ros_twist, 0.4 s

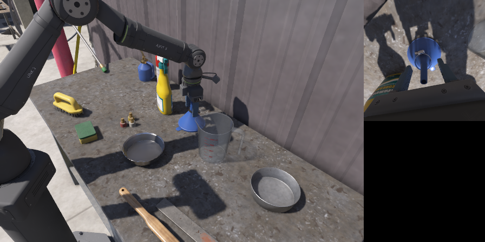R 369 -562 78, 0 0 -100, -91 -41 0, 67. Camera -436 -592 650, 78 7 -62, 9 -100 0

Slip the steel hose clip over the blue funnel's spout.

twist: {linear: {x: 0.000, y: 0.000, z: 0.025}, angular: {x: 0.00, y: 0.00, z: 0.00}}
gripper: {position: 0.067}
